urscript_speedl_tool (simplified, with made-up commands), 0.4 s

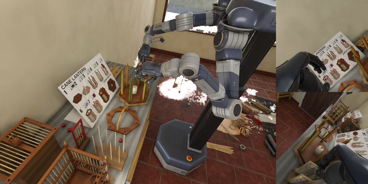R 100 543 970, 0 100 0, -29 0 -96, 0, tips 15 37 125, 24 51 126, 6 53 124, -10 40 59, -21 40 53. L 59 398 559, -31 93 19, 81 37 -45, 31, tips 15 -24 124, 24 -70 126, 6 -70 125, -10 -40 66, -21 -39 59. Base. Camera 735, 6 65 76, 100 -9 0

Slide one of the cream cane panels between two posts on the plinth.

right: speedl(in_tool([-0.002, 0.001, -0.201, 0.00, 0.00, 0.13]), a=5)
right: rq_move(255)
right: set_thumb([0.002, 0.002, -0.001])
right: set_index([0.000, 0.000, 0.000])
right: set_middle([0.001, -0.004, -0.002])
right: set_ring([-0.002, 0.004, -0.005])
right: set_little([-0.001, 0.003, -0.004])
left: speedl(in_tool([0.000, 0.000, 0.000, 0.00, 0.00, 0.00]), a=5)
left: rq_move(172)
left: set_thumb([0.000, 0.000, 0.000])
left: set_index([0.000, 0.000, 0.000])
left: set_middle([0.000, 0.000, 0.000])
left: set_ring([0.000, 0.000, 0.000])
left: set_little([0.000, 0.000, 0.000])
set_base([0.000, 0.000, 0.000])
